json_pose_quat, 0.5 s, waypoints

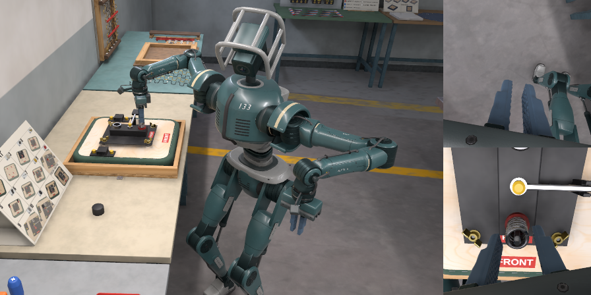R 186 -500 170, 0 0 -100, -50 -87 0, 38. L 295 453 187, -1 -1 -100, 11 -99 1, 14. Base. Camera 1181 964 1030, -63 -60 -50, -71 71 4
{"right": {"position": [0.186, -0.500, 0.170], "rotation": [0.002, 0.966, -0.258, 0.001], "gripper": 0.038}, "left": {"position": [0.295, 0.453, 0.187], "rotation": [0.006, 0.998, 0.055, -0.005], "gripper": 0.014}, "base": [0.000, 0.000, 0.000]}

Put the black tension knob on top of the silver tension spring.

{"right": {"position": [0.252, -0.456, 0.207], "rotation": [0.003, 0.968, -0.250, -0.002], "gripper": 0.056}}
